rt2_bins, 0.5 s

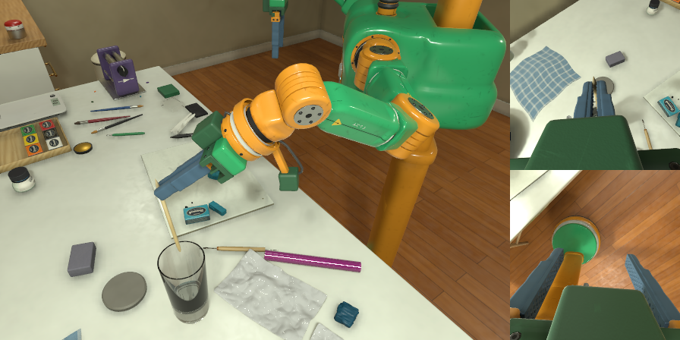R 308 -132 258, 0 0 -100, 0 -100 0, 80. L 363 534 302, 77 7 -64, 9 -100 0, 4. Camera 166 872 630, 16 -76 -63, -98 -20 -1

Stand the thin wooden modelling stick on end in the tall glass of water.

0 128 128 128 128 128 128 0 128 128 107 128 128 128 254
